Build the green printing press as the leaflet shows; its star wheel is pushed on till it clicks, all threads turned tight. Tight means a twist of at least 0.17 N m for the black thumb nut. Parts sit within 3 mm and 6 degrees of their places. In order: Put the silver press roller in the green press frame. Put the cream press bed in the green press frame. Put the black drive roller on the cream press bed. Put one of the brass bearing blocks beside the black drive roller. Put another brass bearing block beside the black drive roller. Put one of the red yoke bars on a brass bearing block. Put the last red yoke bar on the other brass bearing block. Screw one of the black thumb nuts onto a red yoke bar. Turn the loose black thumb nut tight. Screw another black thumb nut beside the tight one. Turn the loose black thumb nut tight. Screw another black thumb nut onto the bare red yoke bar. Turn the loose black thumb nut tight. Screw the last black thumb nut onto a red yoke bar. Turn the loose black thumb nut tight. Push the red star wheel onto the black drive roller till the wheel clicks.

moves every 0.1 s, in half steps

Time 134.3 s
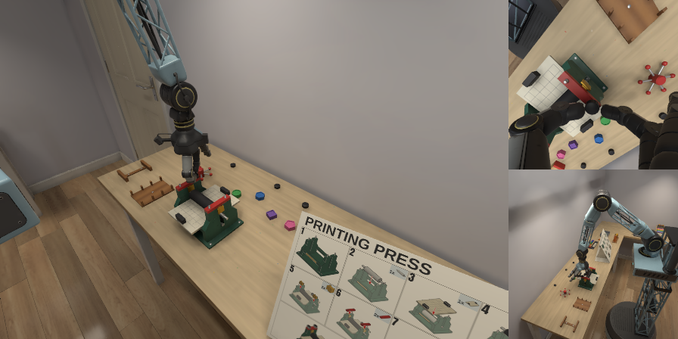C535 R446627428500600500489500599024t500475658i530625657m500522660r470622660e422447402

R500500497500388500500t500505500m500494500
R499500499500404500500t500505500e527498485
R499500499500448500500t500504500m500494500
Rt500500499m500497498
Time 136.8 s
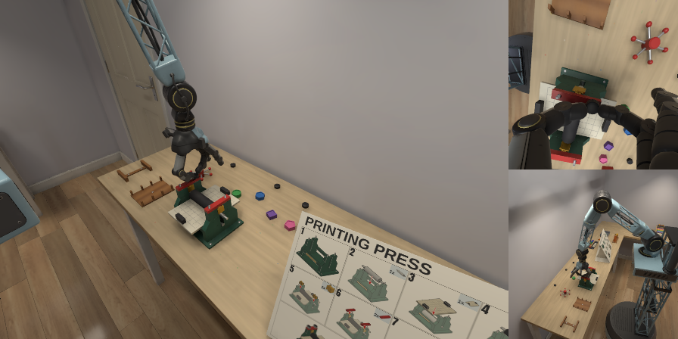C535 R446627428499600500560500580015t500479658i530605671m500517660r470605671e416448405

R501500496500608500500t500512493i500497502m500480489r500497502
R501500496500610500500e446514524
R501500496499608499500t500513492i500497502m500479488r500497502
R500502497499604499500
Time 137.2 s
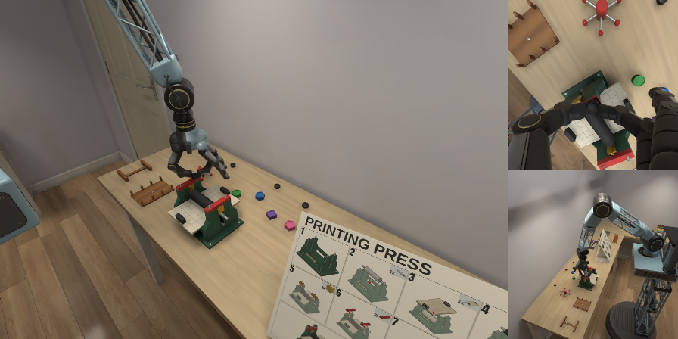C535 R447627427499600500599501512015t500479659i530602673m500517660r470602673e405451410

R500502497500600500500t500514491i500497501m500478487r500498501
R500500497500598500500
R500500497499594499500t500515491i500497501m500477486r500498501e449522519
R499500499499592499500
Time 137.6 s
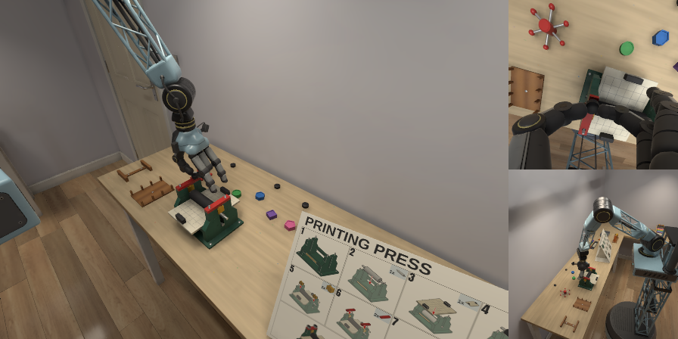C535 R447627427499600501587501450015t500478659i530599674m500517660r470600674e395455414

R499502499500592500500t500516490i500497502m500476485r500497501e453522518
R499500499500590500500
R499500499500586500500i500497501r500497501
R499500499500586500500r500497501
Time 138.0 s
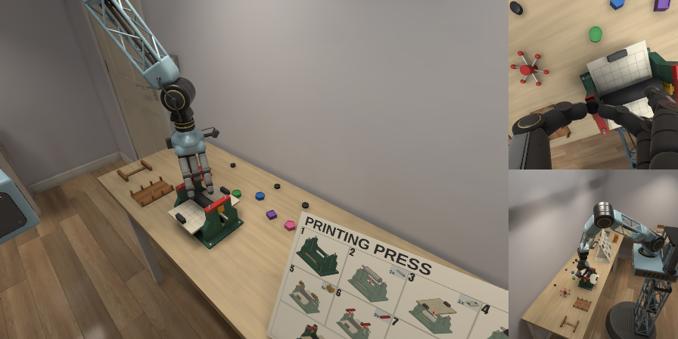C535 R446627427500600501537501407015t500479659i530596676m500517660r470597675e387459416

R499500499500586500500e462522512
R499500499499566499500
R500500500499532499500
hold
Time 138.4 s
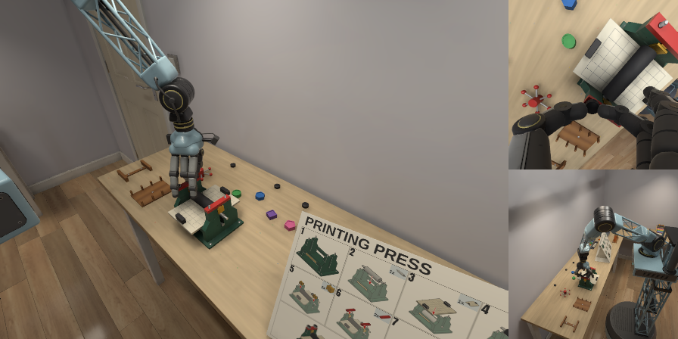C535 R446627427500600501484501401015t500479659i530595676m500517661r470595676e381462418

hold
R500500500t500512493m500481490
Rt500504498m500493497
Rt500499500m500500501
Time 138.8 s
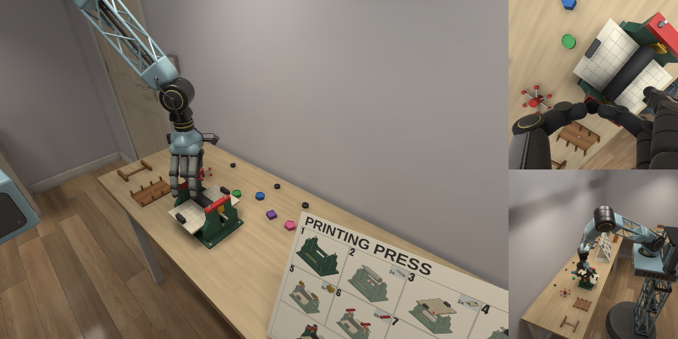C535 R446627427500600501484501401015t500478659i530595676m500517661r470595676e381462418

Rm500501500
R500500500t500499500
Rt500498500m500502500
Rt500496500i500502499m500504500r500502499
Rt500494500i500511495m500507500r500511494
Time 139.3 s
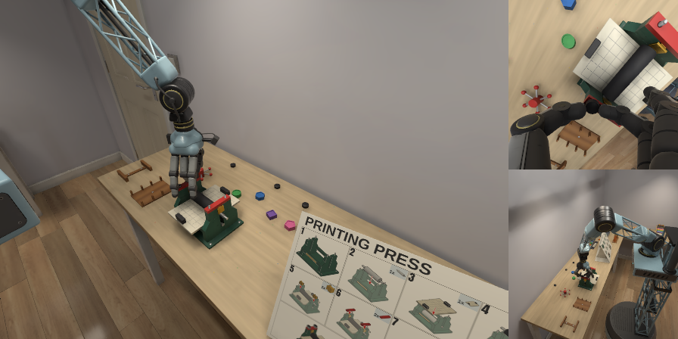C535 R446627427500600501484501401021t500476659i530596675m500520661r470596676e381462418

Ri500516491m500507499r500520489
Rt500497499i500521488r500520488
Ri500518488r500517488
R500494500i500513491r500511491
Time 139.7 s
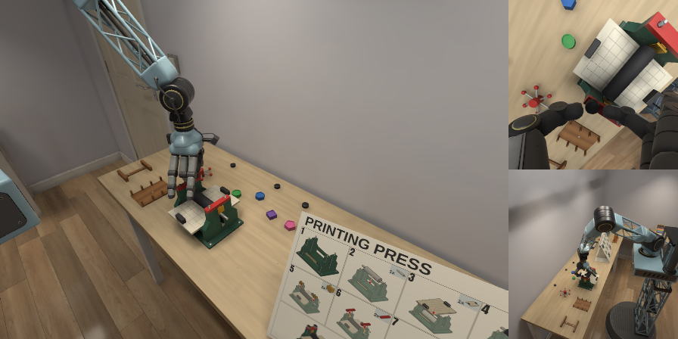C535 R446627427500600501484501401030t500472658i530620662m500526660r470618662e381462418

R503472500500492500500i500506494r500508494
R508452503500480500500t500499500i500505496m500501500
R532454510500454500500t500498500m500502500
R556472518499428501500
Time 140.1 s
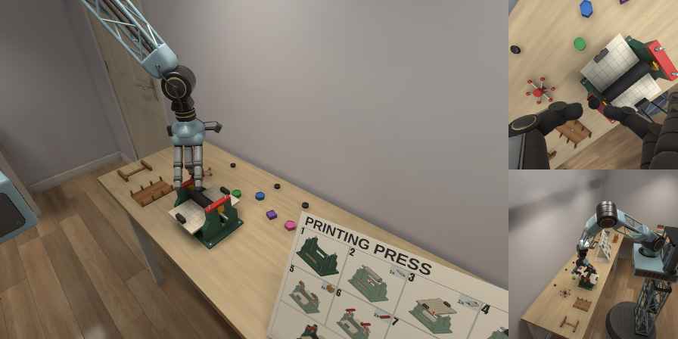C535 R449619428501600501501501400032t500471657i530624657m500527660r470625657e382456415

R570498515499416501500e568500498
R568514507500416500500e578508500
R559524501500418500500e582510499
R555530497500418500500r500500499e584512494
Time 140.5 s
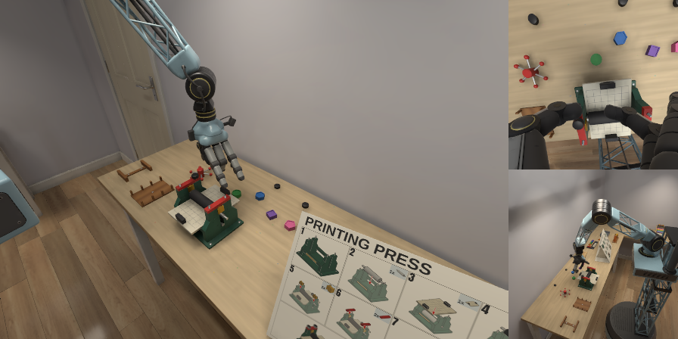C535 R464621430500600500565500424034t500470657i530625657m500528660r470624657e398457415

R555534497500416500500e585516493
R554536498501414501500r500501499e584516492
R554536501503410500500
R555538505501406499500r500503497
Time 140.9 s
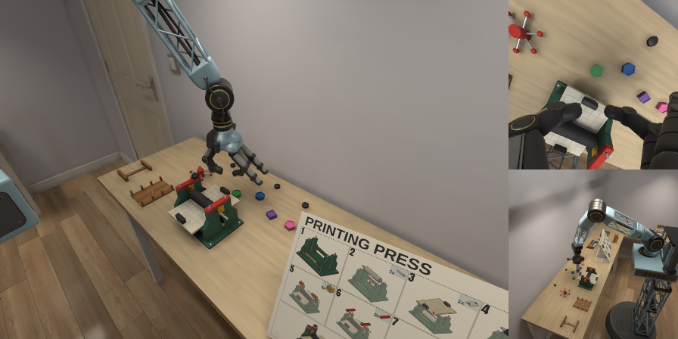C535 R476630430499600500598501480034t500470657i530625657m500528660r470622660e416461413

R558536511500402500500r500504496
R556534515500400500500
R558534519501400499500
R559532521501402499500e571534482
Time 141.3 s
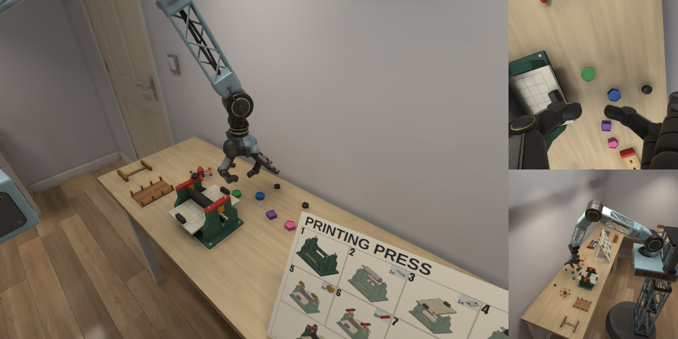C535 R488637434500600500585500552034t500470657i530625657m500528660r470621660e433467409

R558532522501402501500e567538483
R559530527501402501500e567538480
R560530528500400500500e567540477
R563528531501400499500e566544476
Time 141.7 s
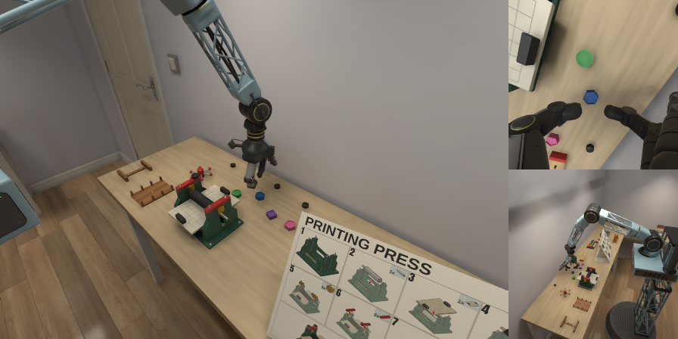C535 R501644439500600499527501596034t500470657i530625657m500528660r470621660e447476406

R563528534501402499500
R564530538501402499500
R566530539501406501500
R560530536501424501500
